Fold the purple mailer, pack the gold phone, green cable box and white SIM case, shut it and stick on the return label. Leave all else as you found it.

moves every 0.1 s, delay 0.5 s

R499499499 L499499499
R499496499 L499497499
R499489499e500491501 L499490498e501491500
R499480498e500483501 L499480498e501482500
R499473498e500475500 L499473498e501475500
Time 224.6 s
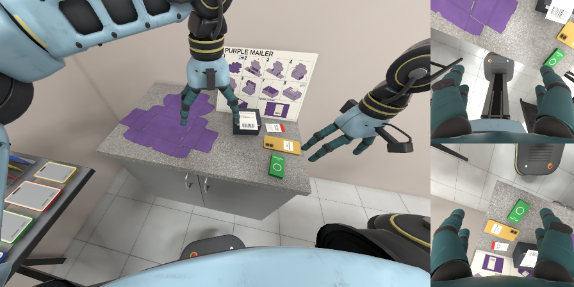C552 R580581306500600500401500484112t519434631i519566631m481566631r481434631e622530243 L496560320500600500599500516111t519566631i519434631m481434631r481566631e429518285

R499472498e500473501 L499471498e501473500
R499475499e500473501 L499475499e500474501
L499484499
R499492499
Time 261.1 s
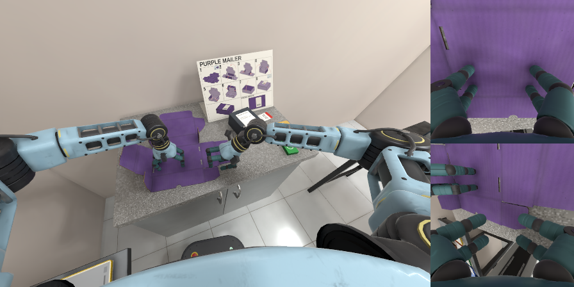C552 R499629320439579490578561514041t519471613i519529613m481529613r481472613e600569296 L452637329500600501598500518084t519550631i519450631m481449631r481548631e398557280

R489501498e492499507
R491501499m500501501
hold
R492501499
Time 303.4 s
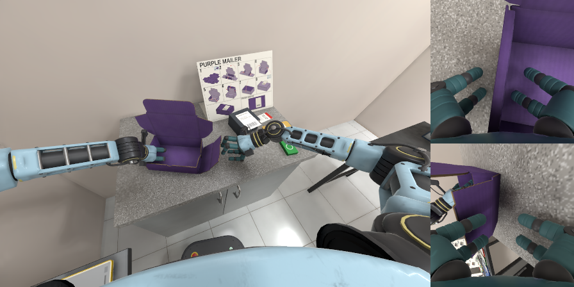C552 R509627335417556495556583504041t519471613i519529613m481528613r481471613e606574287 L429638340494588548600506502063t519541625i519462624m481459626r481523618e385553267

R500498480500509499500 L504497491486501503500r500514498e512491514
R500498481500508499500 L504494491486500503500r500504498
R500498486500506499500 L503493491485500502500r500487500
L503494491484500502500r500482500
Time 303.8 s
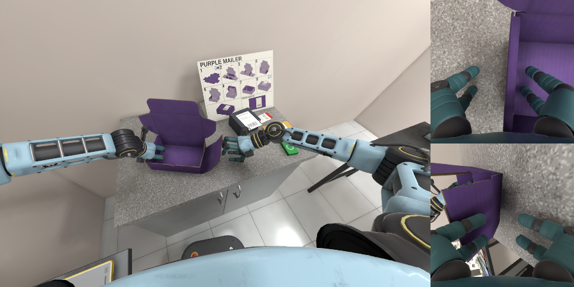C552 R509628333418556497556583502041t519471613i519529613m481528613r481471613e608573285 L430635339497591541600505495068t519542628i519458627m481452628r481541629e386550267

L503494492484500501500r500483500
L504496492484500501500
L503502493486500501500r500495500
L503508494489500501500
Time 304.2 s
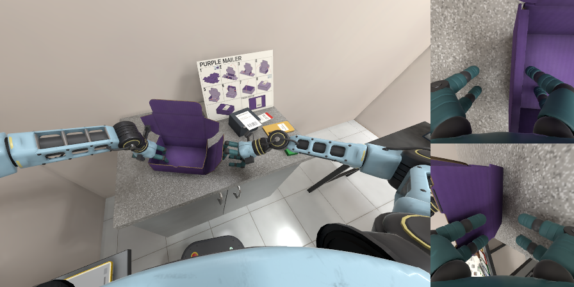C552 R509627327418558505558582497041t519471613i519529613m481528613r481471613e612570281 L431635336495596527600507493068t519542628i519458627m481457627r481562627e388548270

L501512496
L500514497
L500515497
L500514498
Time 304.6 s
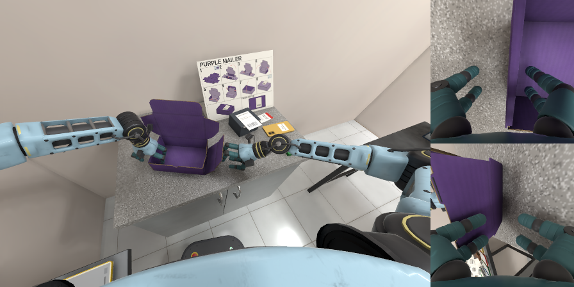C552 R509627326419558507558581495041t519471613i519529613m481528613r481471613e613569280 L432633333494599510599507492068t519542628i519458627m481458627r481545627e392546273

L500512498
R499500499
hold
L498510499r500501501
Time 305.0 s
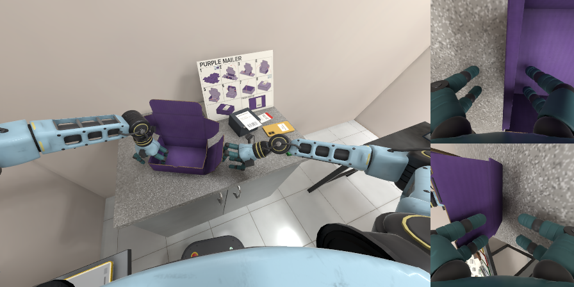C552 R509627326419558507558581495041t519471613i519529613m481528613r481471613e613569280 L433636332493600501599507491068t519542628i519458627m481458627r481543627e394548276

Lt500503501
Lr500502502
R497499501
R485497502500501500500 Lt500504501
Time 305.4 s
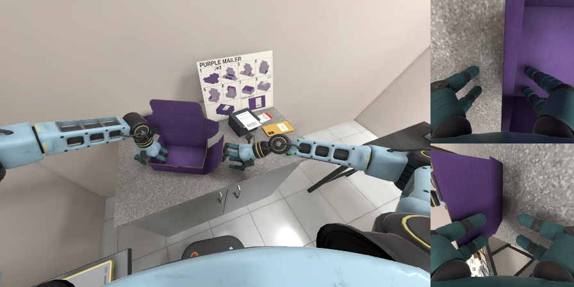C552 R509627326419558507558581495041t519471613i519529613m481528613r481471613e612569281 L433638332495600501599506492066t519540627i519458627m481458627r481541627e394550277

R472494502500502499500 Lr500502502
R463491503499502498500
R460488504500502496500e477497529 Lt500504501
R460490504501501494500e474495531 Lt500505501r500502502
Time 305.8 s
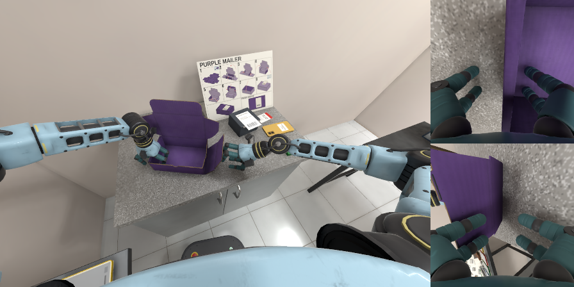C552 R509627326419558507558581495041t519471613i519529613m481528613r481471613e612569281 L433638333496600501600504491066t518540627i519458627m481458627r481541627e394550277

R462493505502501493500
R465498505504500490500 Lr500502502
R470501504505501488500 Lr500502502
R477504504507501483500
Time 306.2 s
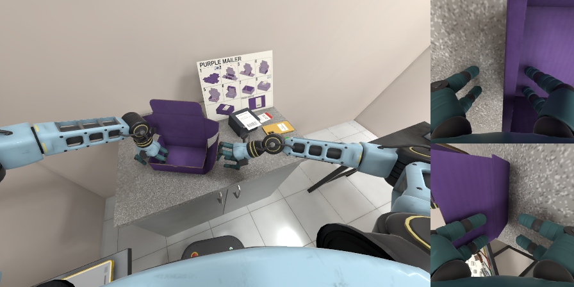C552 R502626327419559508558581494041t519471613i519529613m481528613r481471613e609570285 L433638333496600501600504491066t518541627i519458627m481458627r481541627e394550277

R484506504509502480500r500498500 Lt500505501
R490508504510503477500r500498501
R494508503510504476500
R496508502509505475500r500498501 Lt501506501
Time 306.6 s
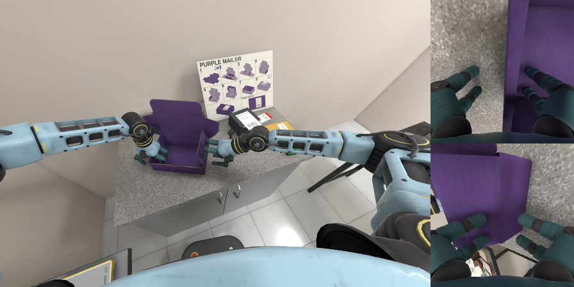C552 R492623328423563509563578494041t519471613i519529613m481528613r481472613e601569295 L433638333496600501600504491067t518541627i519458627m481458627r481542627e394550277

R497508502508506475500r500498501
R498509501507507475500r500498501
R498510501506507475500
R499511501506507475500r500498501 Lt500505500
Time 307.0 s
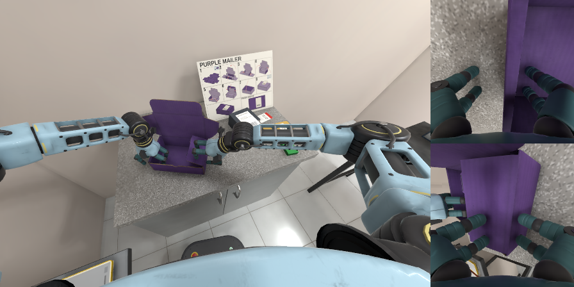C552 R485625329438577516578563500041t519471613i519529613m481528613r481472612e591568302 L433638333496600501600504492067t518541628i519458627m481458627r481542627e394550277

R500511502506507474500r500498501e450493512
R501513504506508474500r500498501e449494509
R501513505506508476500 Lr500501501
R501510504504506482500m500501501
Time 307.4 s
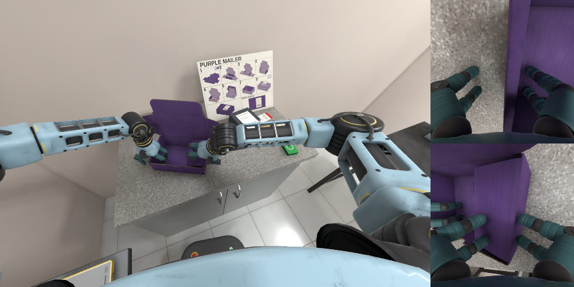C552 R484628330461588526591540500041t519471613i519529613m481528613r481472612e580566308 L433638333496600501600504492068t519542628i519458627m481458627r481543628e394550277

hold
hold
Rr500499500
Lr500500501
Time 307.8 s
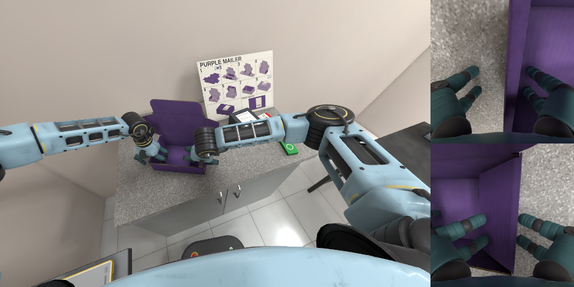C552 R485631331488593534599515494041t519471613i519529613m481528613r481471613e566565312 L433638333496600501600504492068t519542628i519458627m481458627r481543628e394550277

hold
Rt500503497i500497497m500497497 Lt500504500
R504503503503500500500r500499500
R506505505506499499500i500500501m500497497r500500501 Lt500503500
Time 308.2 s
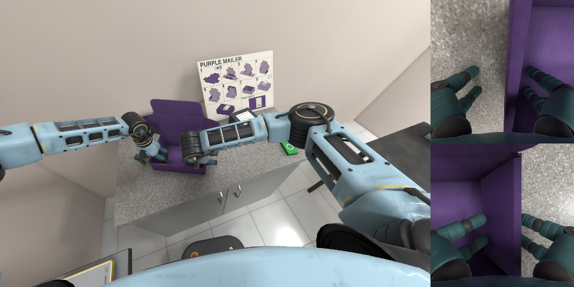C552 R485634332504593537599500489041t519471613i519529613m481529613r481471613e557564313 L433638333496600501600504492068t519543627i519458627m481458627r481543627e395550277

R508507507508499499500t500503498i500501501m500501501r500500501
R509507508509499499500t500504499r500501500 Lr500499502
R510507508509499499500r500501500
R510507507509500499500t500505500
Rt500505500 Lt500503501
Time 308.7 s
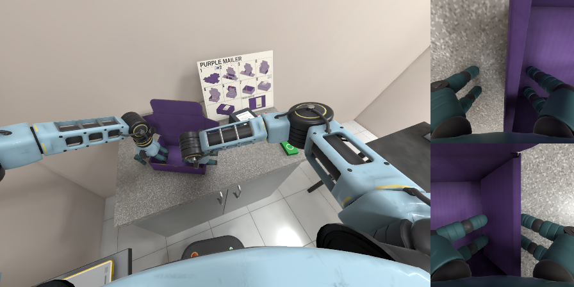C552 R485634332504592538599500489037t519474611i519527611m481528612r481471613e557564313 L433638333496600501600504492068t519543627i519458627m481458627r481543627e394550277

R505503503504500499500t500505500
Rt500502498i500495498m500495498r500506498
Rt500507494i500484492m500484492r500517492
Rt500512490i500476485m500476485r500525485
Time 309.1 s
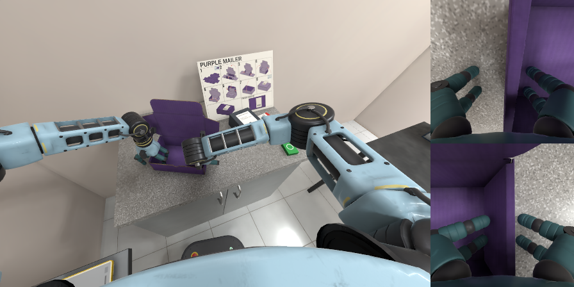C552 R488636334505589546599500490034t519477609i519528612m481528613r481470614e558565313 L433638333496600501600504492068t519543627i519458627m481458627r481543627e395550277

R502499501t500513490i500478485m500478485r500525484
R502498500t500512492i500485487m500485487r500521482 Lr500498502
Rt500515492i500487489m500489490 Lt500501501
Ri500489491m500491492r500511490 Lr500498502
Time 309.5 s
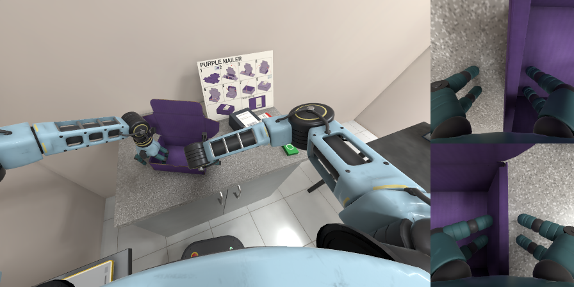C552 R489637335506586551599499490030t519481609i519527612m481528613r481471614e558565313 L433638333496600501600504492068t519542627i519458627m481458627r481543627e395550277

R499497500t500513494i500489493m500490494r500508494 Lr500498502
Ri500488492m500490493
Rm500489492
Ri500487489m500488490r500508493
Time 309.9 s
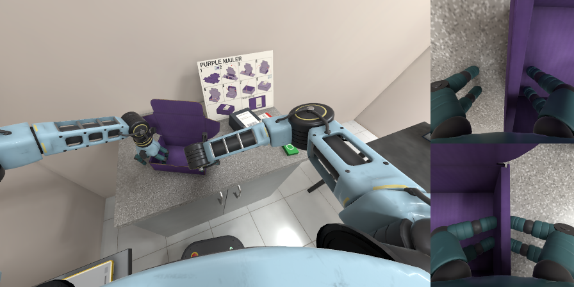C552 R490637335506585552599499490007t519489605i519512605m481512605r481486608e558565312 L433638332496600501600504491069t519543627i519458627m481458627r481543627e394550277

Lr500498501
hold
Lt500501500
R500500500i500488491m500490492r500507494
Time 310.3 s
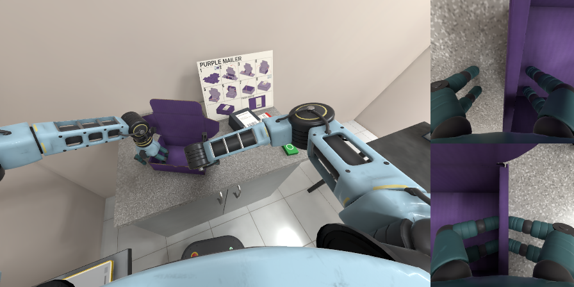C552 R489636335506585552600499490003t519492607i519511605m481511605r481491604e558565312 L433638332496600501600504491068t519542628i519458627m481458627r481542628e394550277

R500504503499501500500t500508495i500492494m500493495r500503497
R500509505499502499500t500506497i500495497m500497498r500500499
R500511506t500504498i500497498m500499499r500498500
R500514505t500503499i500498499m500500499r500496501
R500517505t500502500i500499500m500501501r500496502
R501519504i500499500r500496502 Lr500498502
R501516503i500500501m500500501
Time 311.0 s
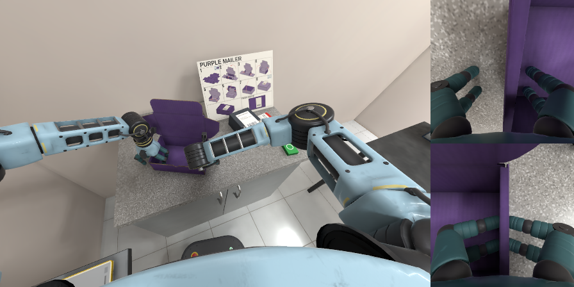C552 R489637336506585552600499491003t519493607i519512606m481512606r481491604e558565312 L433638332496600501600504491068t519542627i519458627m481458627r481542627e394550277

Rr500498501
Rm500500501r500498501
hold
Rt500501500i500499500
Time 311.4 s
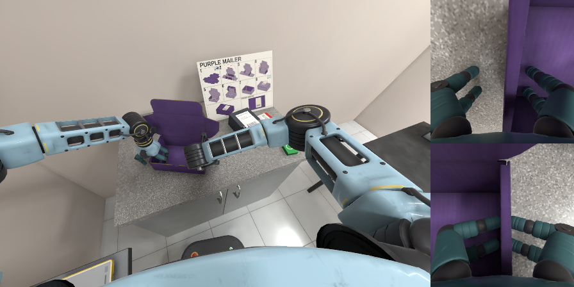C552 R489639337507585552599498490004t519493607i519514605m481514605r481488605e557566313 L433638333496600501600504492068t519542627i519458627m481458627r481542627e394550278

hold
Rm500500499
hold
Rt500502499m500499499 L498508499t500502500
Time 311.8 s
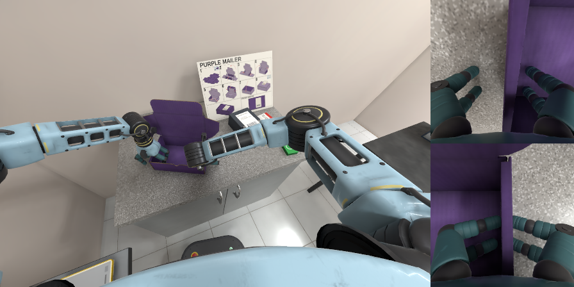C552 R489640337507587550599499489006t519493607i519515607m481515607r481485606e557567313 L433638333496600501600504492068t519542627i519458627m481458627r481542627e394550278

R502510503t500504498i500495497m500495497r500503498 L498496498
R501507503502501499500t500504497i500494496m500494496r500505497 L498481497
R501505502t500505497i500493496m500493496r500506497 L499466496504501502500
R500502501502500499500t500505497 L500454495507501499500t500499500r500500499
R500499500501500500500i500493497 L500452491512499496500r500501499
R500498499r500501500 L497454488515497494500e472481463
R500497498 L491460484513491495500t500499500r500501499e474485462
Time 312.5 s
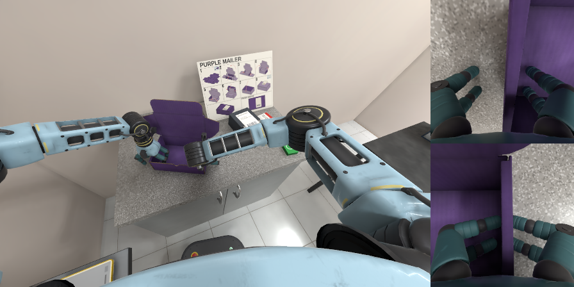C552 R489640337506587549599499489005t519493607i519515607m481515607r481485606e557566313 L433638333495600500600505492069t519543627i519458627m481458627r481542628e394550278

R500498499 L485467481508484496500r500501499e478489465
R500498505501496500500 L481473479502479497500
R500499512501491500500t500504498i500496498m500498499r500497502 L479478480499477498500
R500500518501487500500i500495497 L478480481496477499500
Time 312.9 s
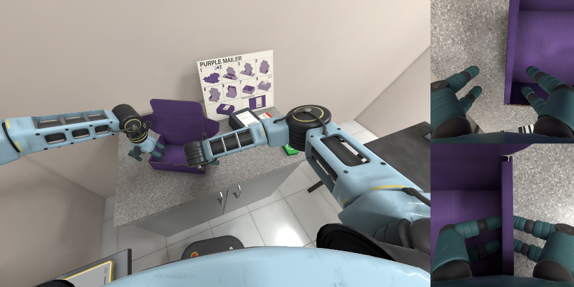C552 R489639336507587548599498490004t519494608i519514607m481514607r481490604e557566312 L433626330496600507600505492069t519543627i519458627m481458627r481541628e390544271

R500500521500485500500t500505497i500494496m500497498r500499500 L479483482496478500500
R499500521500485500500t500506496i500493495m500496498r500501499 L485487487497483500500
R499500521500484501500t500505496i500494496m500497498r500501499
R498500521500484501500i500493495r500501499
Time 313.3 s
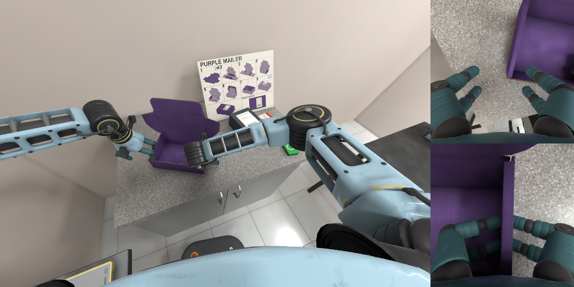C552 R489639336506587549599498490004t519494608i519514607m481513606r481490604e558566311 L429614325499598518600500506068t519542627i519458627m481458627r481542627e382540259

R498500521501484501500t500506496m500497498r500502499
R497499521501485501500
R497499520501486501500r500501500
R498499514501489501500i500492495
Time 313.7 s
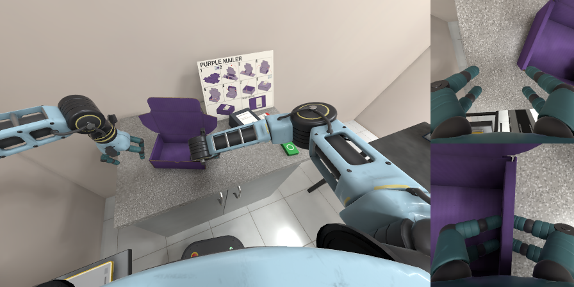C552 R488639342501587549600498503004t519494608i519514608m481513607r481488605e560564312 L423609320496599515596500527068t519542627i519458627m481458627r481542627e379540252

R499499508
hold
R501500500500499500500t500504497i500495497m500501500r500498502
R501500499500500500500
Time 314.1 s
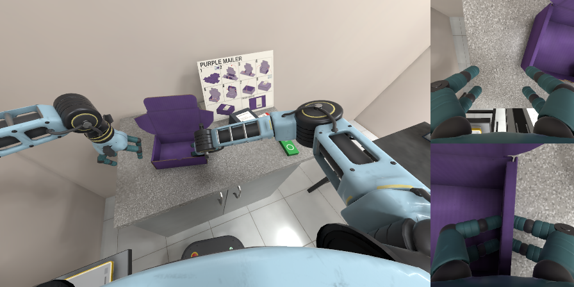C552 R487639349491587548597498522004t519494608i519514607m481512606r481489604e562563312 L421608319495599514594500533068t519542627i519458627m481458627r481542627e378540251

Rr500498501
Rm500499500
hold
hold
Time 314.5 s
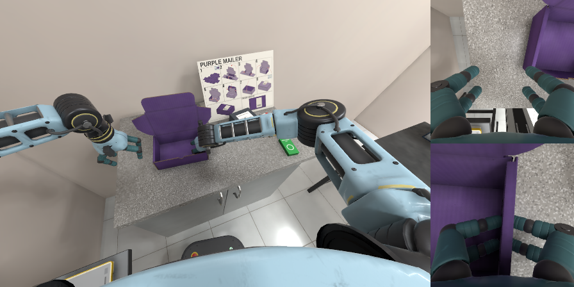C552 R486639353486587548595498531004t519494608i519514607m481512606r481489605e563562312 L421608319495599513594500533068t519542627i519458627m481458627r481542627e378540251

R502500498
hold
hold
R502500499
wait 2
Rt500502498i500497498
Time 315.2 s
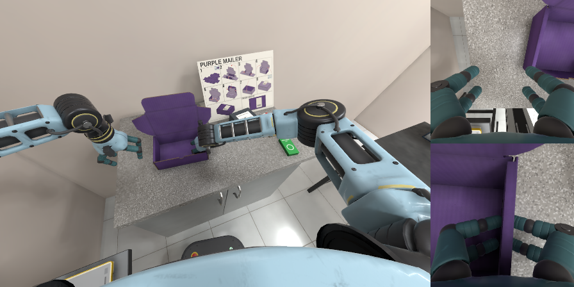C552 R486639353486587547595498531004t519494608i519515608m481513607r481487606e563562312 L421608319495599513594500533068t519542627i519458627m481458627r481542627e378540251

Rt500501500i500499500m500499500
Rt500498500i500502500m500502500r500498500
R501500499t500496500i500504500m500504500r500496500
Rt500487500i500509501m500510501r500491502
Rt500484499i500511502m500510502r500491502
Rt500488500i500506501m500506501r500494502
Ri500501500
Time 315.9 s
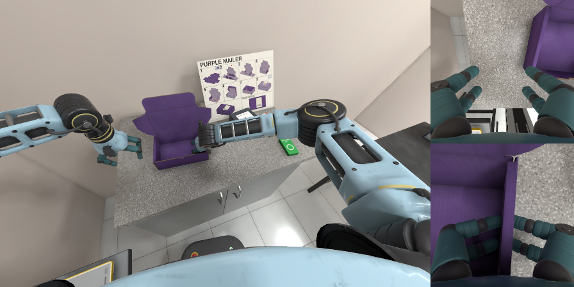C552 R486639353486587547595498531006t519493609i519515608m481513607r481487606e563562312 L421608319495599513594500533068t519542627i519458627m481458627r481542627e378540251

hold
Rm500500501r500499501
R502492497499501500500
R504477494495503499500i500499500
